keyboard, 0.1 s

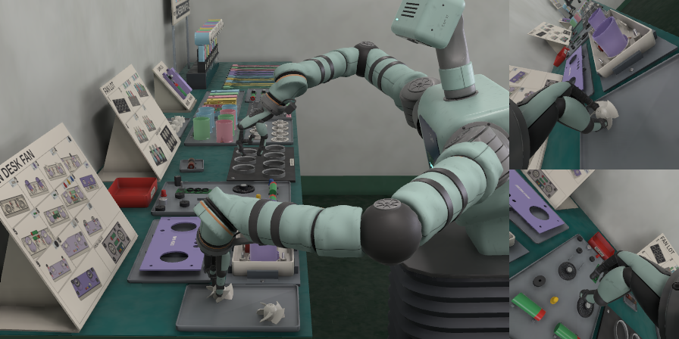R -15 487 1752, 0 100 0, -100 0 4, 15, tips 13 20 104, 13 59 105, 5 37 62. L -76 591 1214, 0 100 0, 29 0 -96, 10, tips 13 -24 105, 12 -56 105, 5 -37 62. Base. Camera 618, 0 29 96, 100 1 0

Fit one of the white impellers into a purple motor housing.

L> x10
